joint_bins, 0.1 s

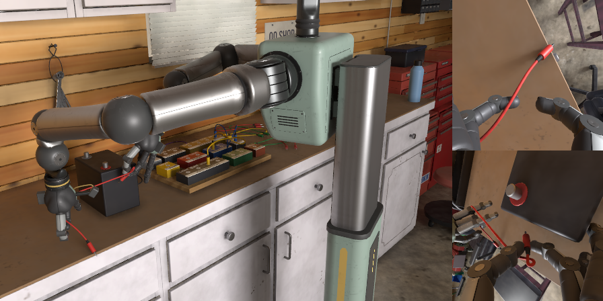R joints 89 -3 -98 90 -49 -22 -97, 516 255 144, 34 51 -79, 14 -86 -50, 5, tips 0 -13 144, 23 85 141, 0 10 147, -23 84 143. L joints 80 69 -91 81 -74 2 53, 525 500 56, 8 -9 -99, -65 75 -12, 20, tips 0 20 129, 23 -103 129, 0 -18 131, -23 -103 129. Torso joints 832. Base. Camera -381 1207 658, 47 -82 -33, -87 -50 -2

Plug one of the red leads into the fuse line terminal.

128 128 128 128 128 128 128 0 128 128 128 128 128 128 128 128 128 128 128 128 130 126 127 125 124 127 125 41 128 128 128 128 128 128 128 128 128 128 128 128 128 128 128 128
